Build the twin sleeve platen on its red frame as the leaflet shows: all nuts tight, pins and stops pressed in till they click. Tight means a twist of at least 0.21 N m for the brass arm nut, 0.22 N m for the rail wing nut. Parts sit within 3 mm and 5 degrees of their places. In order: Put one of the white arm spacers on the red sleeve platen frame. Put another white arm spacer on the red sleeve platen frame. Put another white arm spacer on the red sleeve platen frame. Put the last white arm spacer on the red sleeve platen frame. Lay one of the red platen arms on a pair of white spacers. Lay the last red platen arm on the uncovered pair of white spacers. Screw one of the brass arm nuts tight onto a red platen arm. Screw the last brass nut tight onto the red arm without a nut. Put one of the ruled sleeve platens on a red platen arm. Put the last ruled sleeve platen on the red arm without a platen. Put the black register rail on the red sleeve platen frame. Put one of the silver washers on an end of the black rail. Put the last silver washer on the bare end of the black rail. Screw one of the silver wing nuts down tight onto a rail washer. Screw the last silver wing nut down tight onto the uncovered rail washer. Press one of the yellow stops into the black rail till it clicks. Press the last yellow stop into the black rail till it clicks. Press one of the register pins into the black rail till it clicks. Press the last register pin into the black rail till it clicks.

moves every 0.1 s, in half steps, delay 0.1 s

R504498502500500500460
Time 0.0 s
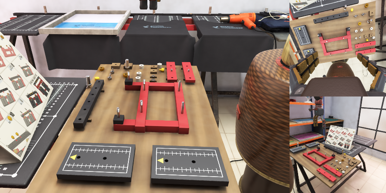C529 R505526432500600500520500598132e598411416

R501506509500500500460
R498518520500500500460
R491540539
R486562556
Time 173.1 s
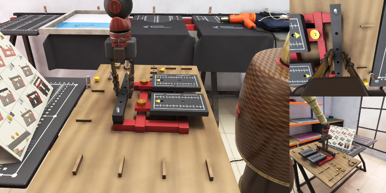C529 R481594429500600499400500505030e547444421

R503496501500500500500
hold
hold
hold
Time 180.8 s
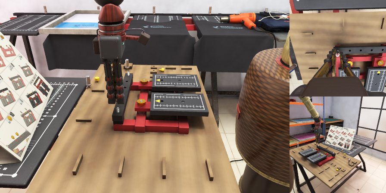C529 R479580396500600500503500600014e553437405

hold
R503496501
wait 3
R502496503
R503496505
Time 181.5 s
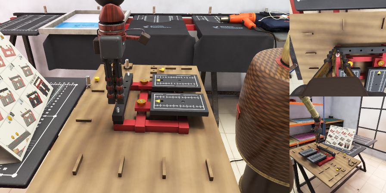C529 R479580396500600500503500600014e553437405

hold
hold
hold
R503508501
R504518502
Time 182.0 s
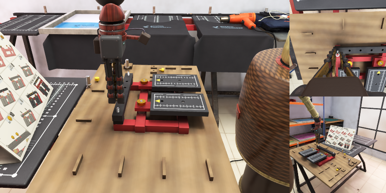C529 R479580396500600500503500600014e553437405

R502524503
R501520502
R503516501
R503510501
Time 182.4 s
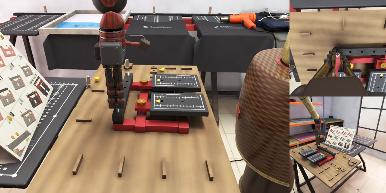C529 R479586396500600500503500600014e550440405

R503506501
R503506501
hold
R502500503
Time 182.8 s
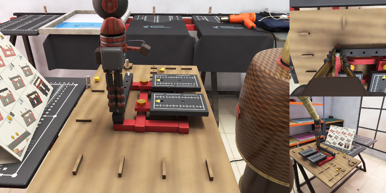C529 R479588396500600500503500600014e549441405

hold
hold
R503500501
R503506501500500500511
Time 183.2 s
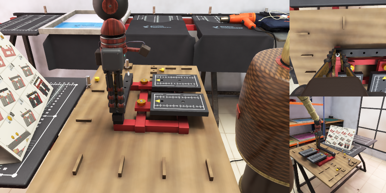C529 R479588397500600500503500600014e549441405

hold
R501500502
hold
hold
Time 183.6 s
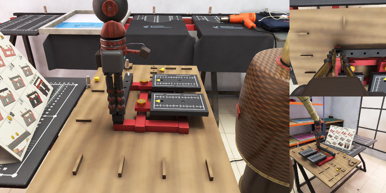C529 R479589396500600500503500600016e549442405

hold
hold
hold
R503482501
R503462505500500500503
